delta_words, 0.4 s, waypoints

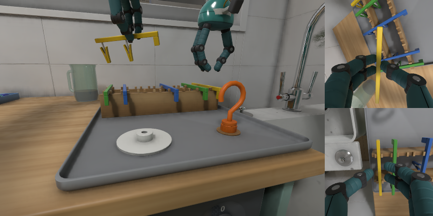R 131 -13 410, -1 100 3, -97 0 -25, 18, tips 0 -18 146, 12 17 147, -12 17 147. L -72 -82 371, 13 89 43, -20 45 -87, 3, tips 0 10 145, 12 -11 146, -12 -10 146. Base. Head 0 14. Camera 1000, 0 25 97, 100 0 0

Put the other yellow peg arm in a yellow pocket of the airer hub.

R down 13 tipnear 2 close 1t500500500i500500500m500500500 L left 23 up 15 near 8 tipaway 7 ccw 24 tipright 17 close 3t500491495i500507497m500509497 B500500500
